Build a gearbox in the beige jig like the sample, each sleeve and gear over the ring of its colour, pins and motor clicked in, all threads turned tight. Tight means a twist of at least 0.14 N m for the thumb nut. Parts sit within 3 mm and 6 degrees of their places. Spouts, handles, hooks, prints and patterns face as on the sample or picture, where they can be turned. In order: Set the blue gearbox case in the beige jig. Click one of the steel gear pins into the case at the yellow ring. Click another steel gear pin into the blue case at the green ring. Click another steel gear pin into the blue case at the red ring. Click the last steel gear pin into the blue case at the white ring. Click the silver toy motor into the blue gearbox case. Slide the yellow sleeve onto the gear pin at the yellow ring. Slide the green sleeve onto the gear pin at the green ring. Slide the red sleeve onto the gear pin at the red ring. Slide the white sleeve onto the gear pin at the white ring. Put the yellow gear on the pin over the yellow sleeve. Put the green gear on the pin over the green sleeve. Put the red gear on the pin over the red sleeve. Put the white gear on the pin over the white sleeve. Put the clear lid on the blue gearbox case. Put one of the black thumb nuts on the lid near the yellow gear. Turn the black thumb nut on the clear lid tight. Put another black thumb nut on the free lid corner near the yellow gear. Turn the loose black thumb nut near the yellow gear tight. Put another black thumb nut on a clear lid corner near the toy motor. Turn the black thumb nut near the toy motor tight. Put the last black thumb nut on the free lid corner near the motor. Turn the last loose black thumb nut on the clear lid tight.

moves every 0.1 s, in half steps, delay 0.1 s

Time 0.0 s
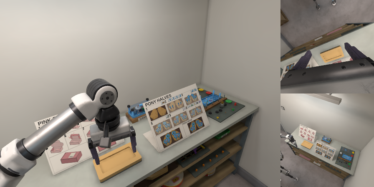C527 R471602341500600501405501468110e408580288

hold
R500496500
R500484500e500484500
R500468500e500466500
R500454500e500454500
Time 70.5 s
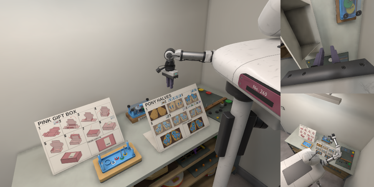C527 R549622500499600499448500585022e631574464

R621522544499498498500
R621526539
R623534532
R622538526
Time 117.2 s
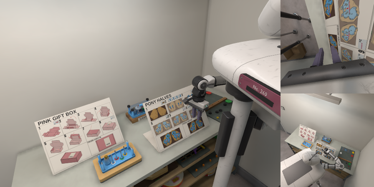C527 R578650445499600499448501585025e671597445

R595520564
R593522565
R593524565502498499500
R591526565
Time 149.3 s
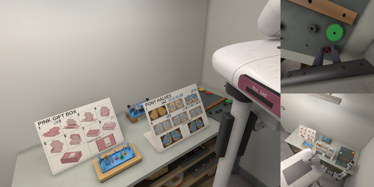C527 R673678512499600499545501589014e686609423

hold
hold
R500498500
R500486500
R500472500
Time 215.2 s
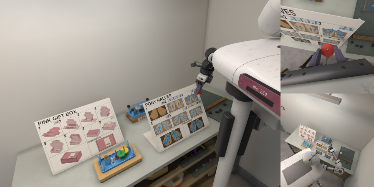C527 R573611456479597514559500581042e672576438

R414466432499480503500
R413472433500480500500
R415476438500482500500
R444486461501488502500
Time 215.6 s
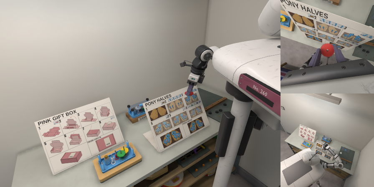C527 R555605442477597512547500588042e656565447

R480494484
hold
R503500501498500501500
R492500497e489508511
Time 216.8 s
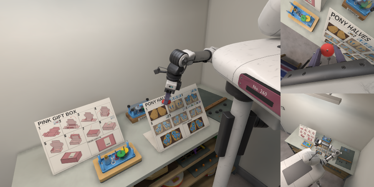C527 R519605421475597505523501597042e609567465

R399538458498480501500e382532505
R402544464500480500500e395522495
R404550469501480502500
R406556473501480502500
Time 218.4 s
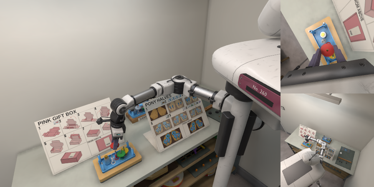C527 R452653400475597492472501596042e546595448

R499518503
R501516502500500500500
R501512502
R500506500
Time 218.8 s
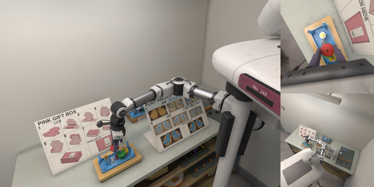C527 R452657400475597492471501596042e546596448

hold
R500500500
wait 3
R500504500
R501506502499500498500
R501508502
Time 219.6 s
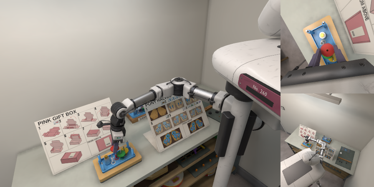C527 R452657400475597491471501596042e546597448

R500508500
R498508501
R498508501
hold
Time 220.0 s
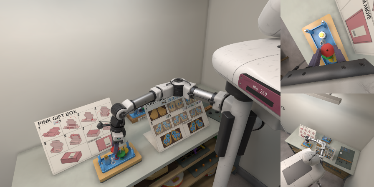C527 R452659401476597491471502596042e546598448

hold
hold
R500514500
R499528498
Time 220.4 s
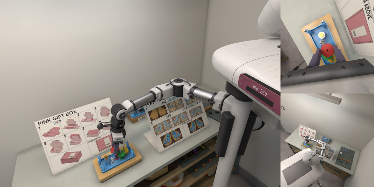C527 R452660401476597491471502596042e546598448

R499532498
R500526500
R498516501
R498510501
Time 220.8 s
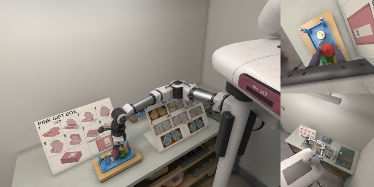C527 R452666401476597491471502596042e545601448

hold
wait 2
R499502498
hold
hold
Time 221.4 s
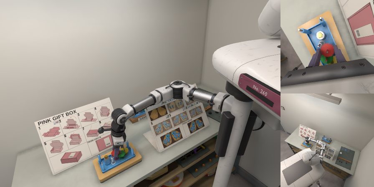C527 R451666401476597491471501596042e545601447

hold
R499502498500500500511
hold
hold
R500502500
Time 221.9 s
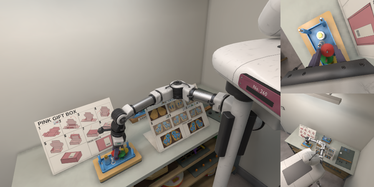C527 R451666400476597491471501596053e545601447

hold
hold
R500486500
R500462500e503492503
R501438513500500500504e507480506
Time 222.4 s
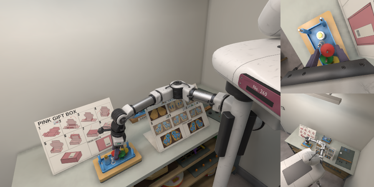C527 R451664400476597491471501596053e545600448

R507426536501500497500e516466513
R511430567
R515446591500500496500
R518466608500500496500
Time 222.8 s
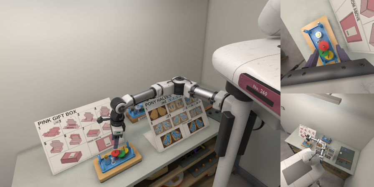C527 R453650410477597492471501596057e550594452

R518478614502500495500
R525484613
R532488610503500497500
R540490609503500497500
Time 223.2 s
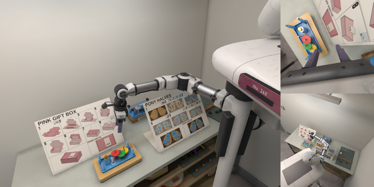C527 R458646433480598492471502596057e559592458

R547492606502500495500
R555494603
R558496599501498497500
R563496597502498495500
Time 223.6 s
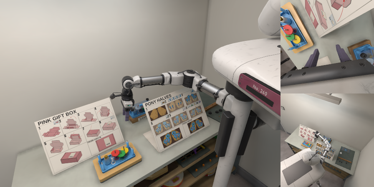C527 R468644455482598493471501596057e570592463

R569498595502500495500
R572500591
R575502590500500496500
R580502585502500495500
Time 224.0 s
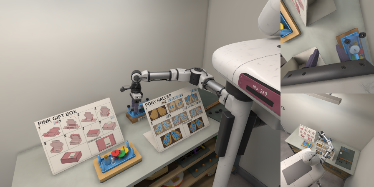C527 R482644474484599494470501595057e582592468

R583504582502500495500
R587506576503500497500
R592508572502500495500
R596510568
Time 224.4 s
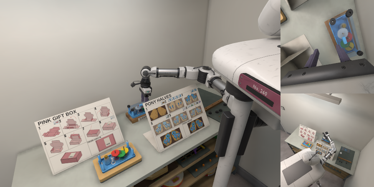C527 R500645491487599495470501595057e596592470

R598512562500500496500
R602514556500500496500e577514502
R604516551502498495500
R605516547
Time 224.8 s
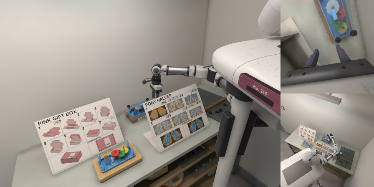C527 R521647504490599496470501595057e612594471

R607516541503500497500
R608518539502500495500
R610520533
R611520531500500496500
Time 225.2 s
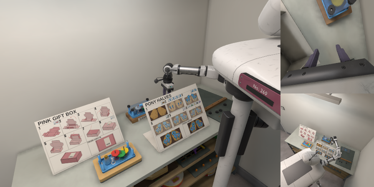C527 R543651512493600497469500595057e628595469

R612522528500500496500
R610522529500500496500
R610524529502500495500
R610526529
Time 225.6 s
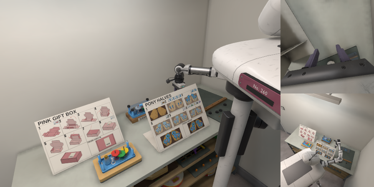C527 R566655518495600498469500595057e643597464

R609530527500500496500
R604536525500500496500
R597544524
R573550519501498497500
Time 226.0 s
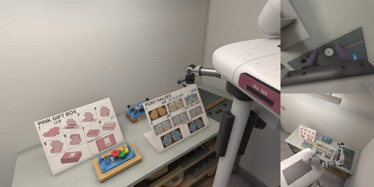C527 R589662524498600499469500595057e654600458

R539546509
R510536502501500497500
R500518500
hold
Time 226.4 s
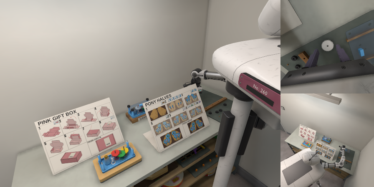C527 R596671525499600499469500595057e655603457

hold
R500500500
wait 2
R501516502
R503532503
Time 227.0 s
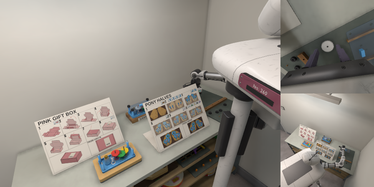C527 R596671525499600499469500595057e655603457

R503536501
R501528502
R500516500
R500506500
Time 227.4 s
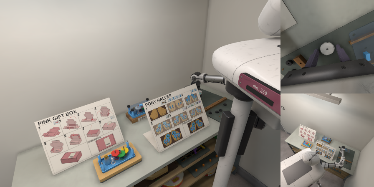C527 R597678526499600499469500595057e655606457

hold
R500500500500500500460
R500500500500500500460
R500500500500500500460
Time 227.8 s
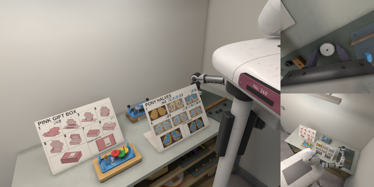C527 R597678526499600499469500595047e655606457

R500500500500500500460
R500500500500500500490
R500500500500500500490
R500496500500500500490
R500482500e502500499
R500466500
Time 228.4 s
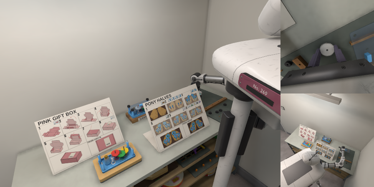C527 R597677526499600499469500595043e655606457

R500458500
R500460500
R500476500
hold
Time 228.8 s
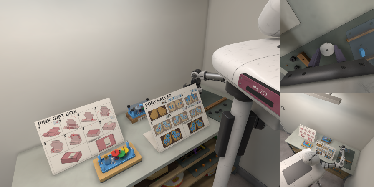C527 R597670526499600499469500595043e655603457

hold
hold
R493478499
R481456495
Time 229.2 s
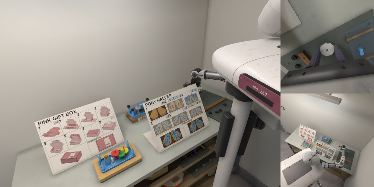C527 R596668526499600499469500595043e655602457

R448444485500498500500
R418448476500496500500
R398456474
R392466472500498500500
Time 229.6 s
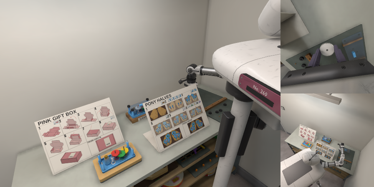C527 R581657522499600499467500594043e648597461

R388472472500498500500
R388476472500496500500
R389480469
R390480467
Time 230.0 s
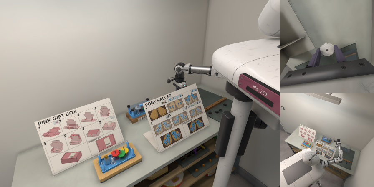C527 R558652516500600499465501594043e634593467

R390482462501498502500
R391482459501496502500
R393484454
R394486452500496500500
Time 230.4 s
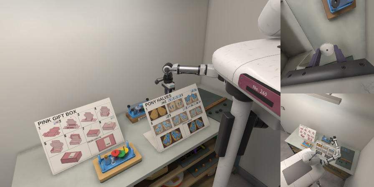C527 R535648507499600499464500593043e618591470

R397488448
R398488446500496500500
R399490441
R400492438
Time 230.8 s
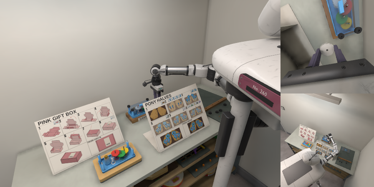C527 R514646496500600499461501592043e601590471

R403494435500498500500
R405494432500496500500
R408496428
R413496424501498502500
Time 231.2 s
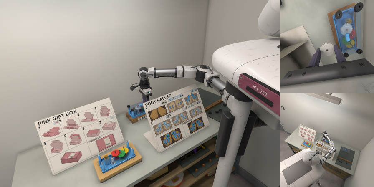C527 R494645482500600499460501592043e583589467

R417496418501496502500
R420498415
R427500410500496500500
R431500405
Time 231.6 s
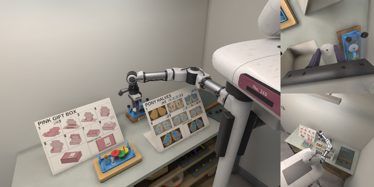C527 R477644464500600500458500591043e568589462

R436500401498498501500
R441500399498498501500
R449502396500496500500
R454504393e447508462
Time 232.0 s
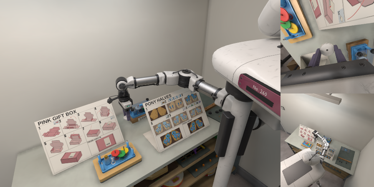C527 R465644443501600499456501590043e555588454

R460504391500498500500
R464506389498498501500
R463508388498496501500
R465512387500496500500
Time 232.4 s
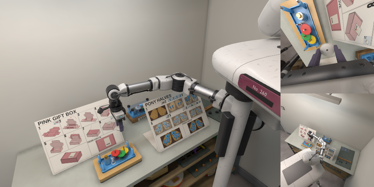C527 R457646420501600499454501589043e544590445

R465516389500496500500
R468522394
R474530413
R480536437500498500500
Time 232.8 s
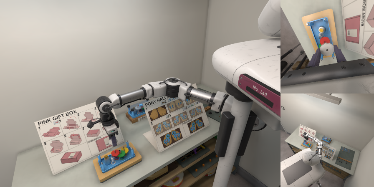C527 R450650399501600499452501588043e533592434

R488532466
R495526489
R500520500
R500516500
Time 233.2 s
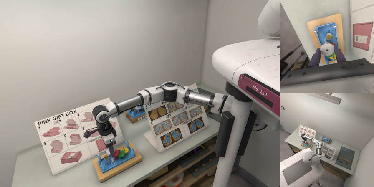C527 R449656394501600499452501588043e531595431

R500510500
hold
hold
R500502500
hold
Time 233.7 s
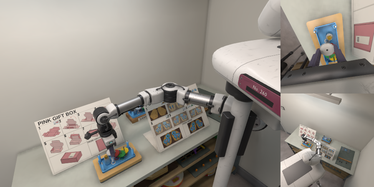C527 R449657394501600499452501588043e531596431

hold
hold
R500504500
R500506500
R500508500
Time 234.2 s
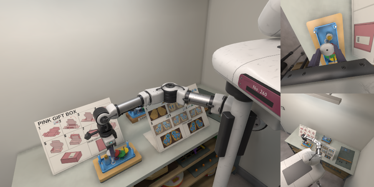C527 R449658394501600499452501588043e531596431

R499508498
R501510497
R500510500
R500506500
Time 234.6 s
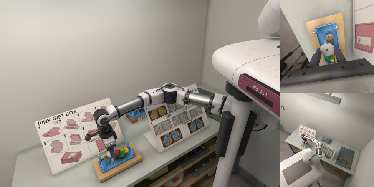C527 R449660394501600500452501588043e531597431

hold
hold
hold
R500512500
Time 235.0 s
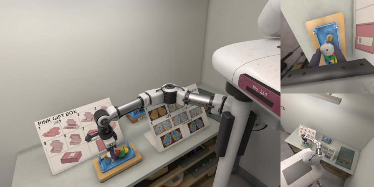C527 R449660394501600499452501588043e531597431

R498522501
R497524499
R499516498
R500512500
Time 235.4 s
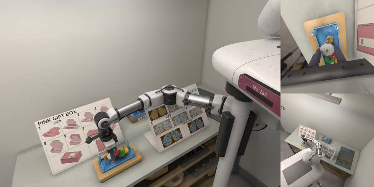C527 R449664394501600500452501588043e531599430

R500508500
R500504500
hold
hold
R500504500500500500510
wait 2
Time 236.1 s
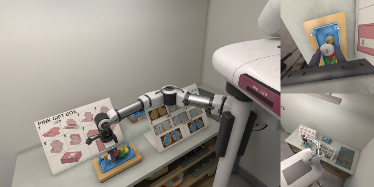C527 R449665394501600500452501588043e531599430

hold
hold
hold
R500488500
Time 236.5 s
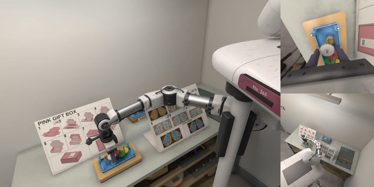C527 R449666394501600500452501588053e531600430

R500466500
R504444515500500500473
R514432542
R521438576
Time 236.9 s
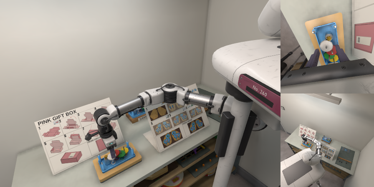C527 R450656398501600500452501588048e533595433

R527456599500498500500
R532474610
R534484614
R534490614
